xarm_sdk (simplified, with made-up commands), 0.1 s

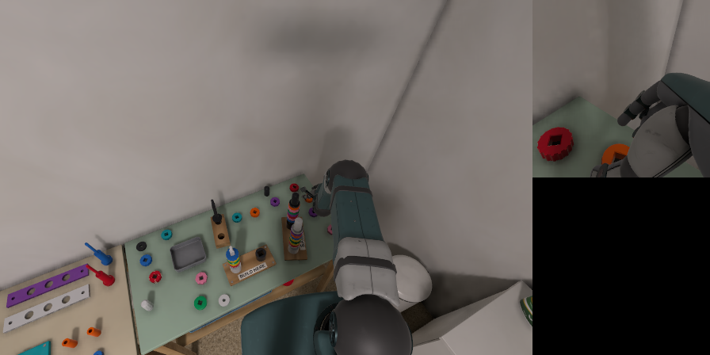R 694 -120 61, 49 37 -79, 60 -80 0, 35, tips 15 12 125, 15 81 125, 7 44 74. Base. Camera 15 164 1055, 62 -8 -78, -12 -99 0
arm.set_servo_cartesian([694.4, -120.1, 61.1, -179.8, -37.6, 36.9])
arm.set_gripper_position(311)
arm.move_thumb(15.0, 12.2, 124.6)
arm.move_index(15.2, 81.1, 125.3)
arm.move_middle(6.6, 43.8, 73.9)
base.move(0.0, 0.0, 0.0)

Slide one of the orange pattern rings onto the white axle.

arm.set_servo_cartesian([691.5, -128.8, 40.0, -179.6, -38.0, 36.0])
arm.set_gripper_position(314)
arm.move_thumb(15.0, 11.5, 124.6)
arm.move_index(14.8, 80.7, 125.3)
arm.move_middle(6.6, 43.8, 74.0)
